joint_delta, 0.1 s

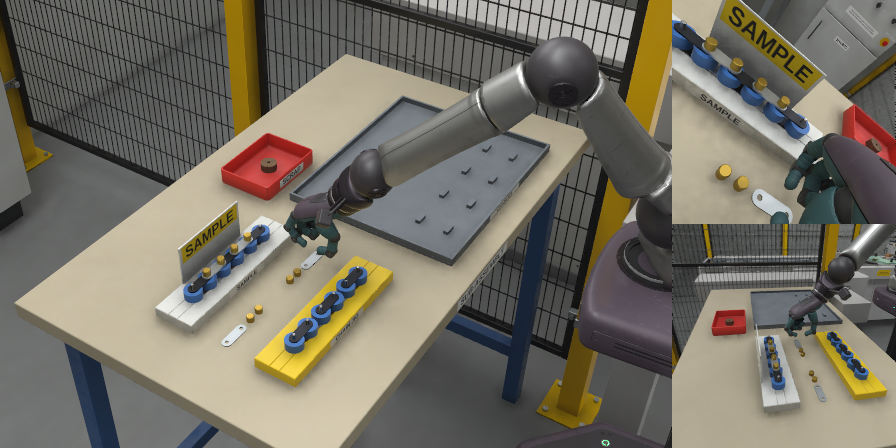R joints -34 40 -16 93 -24 18 51, 620 190 32, 0 0 -100, 100 -9 0, 12, tips 18 28 106, 17 66 108, 6 44 74, -10 40 66, -21 39 59. Torso joints 644. Camera -27 1287 1125, 37 -68 -63, -88 -48 0

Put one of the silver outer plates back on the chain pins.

R508538490500499453504499t500500500i500499500m500500500r500500500l500500499
